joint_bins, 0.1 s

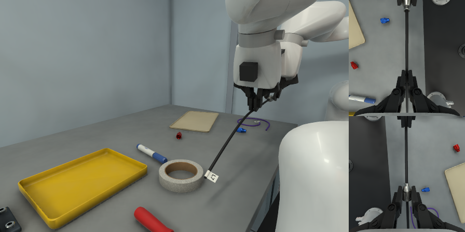R joints 8 -59 26 152 42 74 -76, 242 -81 1026, 8 38 -92, 100 1 9, 18. L joints 51 -50 -4 154 10 58 -45, 240 79 1020, 5 -36 -93, -100 -2 -5, 5. Camera 69 588 1115, 64 -72 -26, -75 -66 0

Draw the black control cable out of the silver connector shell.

128 129 126 123 126 132 130 1 127 124 126 125 126 136 127 1
